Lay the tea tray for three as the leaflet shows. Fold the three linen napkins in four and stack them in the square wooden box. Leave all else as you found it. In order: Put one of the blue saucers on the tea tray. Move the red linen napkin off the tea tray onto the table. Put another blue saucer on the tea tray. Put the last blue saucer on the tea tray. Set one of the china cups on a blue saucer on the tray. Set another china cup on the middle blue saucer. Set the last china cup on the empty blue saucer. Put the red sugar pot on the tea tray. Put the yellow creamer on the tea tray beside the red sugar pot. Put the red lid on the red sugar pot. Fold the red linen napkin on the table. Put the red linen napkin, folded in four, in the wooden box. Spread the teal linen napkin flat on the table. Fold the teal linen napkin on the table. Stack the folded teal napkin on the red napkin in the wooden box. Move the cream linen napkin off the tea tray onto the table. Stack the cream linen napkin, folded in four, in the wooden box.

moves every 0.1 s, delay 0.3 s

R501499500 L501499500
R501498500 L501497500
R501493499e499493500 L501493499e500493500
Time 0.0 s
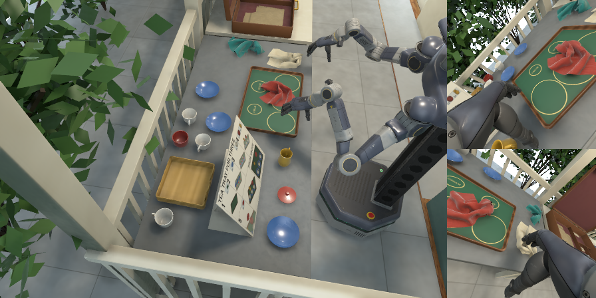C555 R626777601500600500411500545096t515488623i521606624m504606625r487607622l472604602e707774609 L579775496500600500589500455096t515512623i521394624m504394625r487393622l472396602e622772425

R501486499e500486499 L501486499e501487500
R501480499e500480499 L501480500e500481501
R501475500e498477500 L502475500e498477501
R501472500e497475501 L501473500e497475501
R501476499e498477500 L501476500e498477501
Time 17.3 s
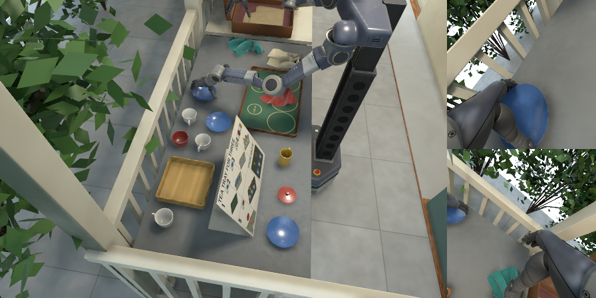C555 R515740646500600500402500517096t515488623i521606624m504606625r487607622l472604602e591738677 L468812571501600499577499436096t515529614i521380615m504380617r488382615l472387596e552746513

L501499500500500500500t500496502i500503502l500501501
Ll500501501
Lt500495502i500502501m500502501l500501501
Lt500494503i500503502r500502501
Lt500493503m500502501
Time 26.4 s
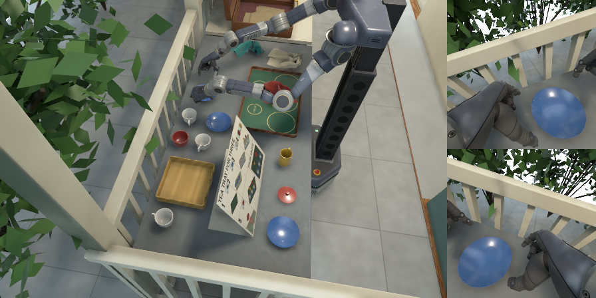C555 R471798589492592463403500522050t515503624i515591625m506544574r490540566l479539560e572748637 L463798548504592538599500489063t515508624i516402626m506457574r490460566l479461560e561752497

R501509497498498500500 L502509504502503500500t500500499i500501498m500500501l500500501
R501510497498498501500 L502511504502503500500t500496500i500497499
R501512497499498501500 L501512503t500482501i500510501m500500497r500500498l500500498
R501513498 L501512503t500498500i500499499m500499500r499500500l500501500
R501513498 L502512503500500500500i500498498m500500501
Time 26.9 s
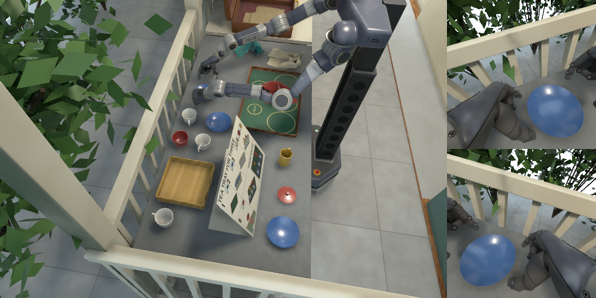C555 R470803587492591459402500519050t515503624i515591625m506544574r490540566l479539560e573749635 L464804550507591541599500484051t515499625i516408627m506457574r490460566l479461560e561753499

R502512498 L502512502r500500501l500500501
R502509498 L502509503t500502499i500498499
R501506497 L502506504t500486500i500514501m500500498r500499498l501499498
R501502496 L502502505500500500500t499500500i500502500m500500499r500499500l501500500
R501500496 L502500505t499504500m500500501r500500501
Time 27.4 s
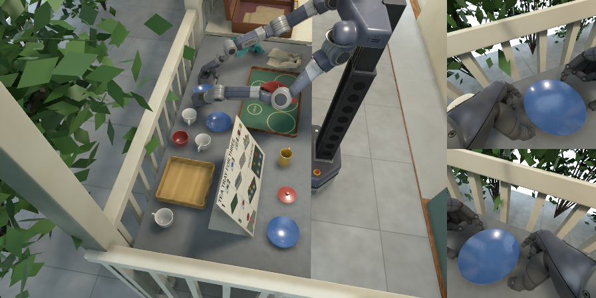C555 R470810586492591459402500518050t515503624i515591625m506544574r490540566l479539560e572749632 L464811551507591542599500483049t515496625i515407625m506456574r490460566l478461560e560754502

R500499496 L502500506t499508499m500500501
R500499496 L503500505t500507499
R501499497 L503500504t500505499
L502500503
R502498499
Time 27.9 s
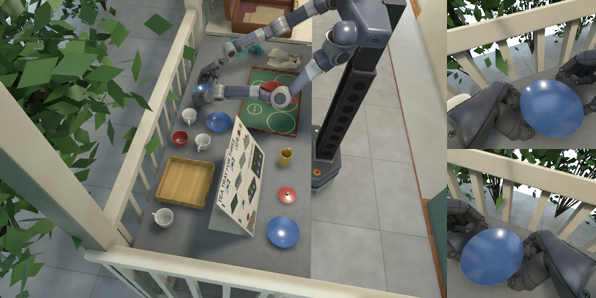C555 R469811583492591459402500518050t515503624i515591625m506544574r490540566l479539560e571748629 L464811554507591542599500483050t515498624i515409625m506456574r490460566l479461560e560754503

Li499500500
Lt499499500
hold
Rt500501500 L502499500t500498501
R502497501 L501498500t500498501i500501500
R502495501 L501496500t500498501
R502494501 L501493501t499498500
